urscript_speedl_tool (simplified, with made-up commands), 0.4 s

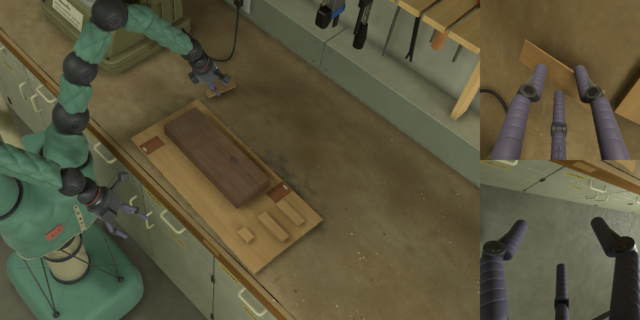R -247 1468 829, 59 81 -2, 81 -59 -2, 80. L -9 1559 1460, 39 91 17, -7 21 -98, 38. Camera 1605, 4 81 59, 100 -5 0

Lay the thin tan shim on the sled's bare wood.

right: speedl(in_tool([-0.001, -0.001, -0.001, 0.00, 0.00, 0.00]), a=5)
right: rq_move(55)
left: speedl(in_tool([0.011, -0.007, -0.085, 0.00, 0.00, 0.00]), a=5)
left: rq_move(182)
